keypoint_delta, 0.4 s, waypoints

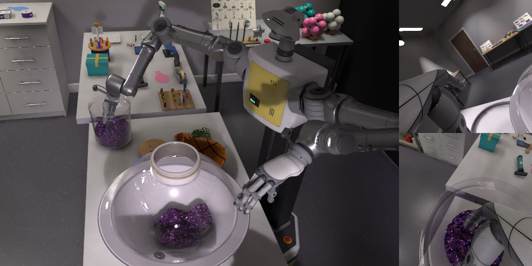R -425 1076 1436, -22 87 -45, -15 43 89, 79, tips 11 3 134, 25 98 135, 7 99 135, -11 99 131. L 181 697 612, -30 93 -22, 75 38 54, 104, tips 9 10 133, 25 -112 135, 6 -113 135, -11 -113 131. Base. Camera 1204, 3 62 78, 100 -5 0

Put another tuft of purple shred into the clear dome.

R500578501499502503500498495t499500500i500500500m500500500r500500500 L500500500 B500500500
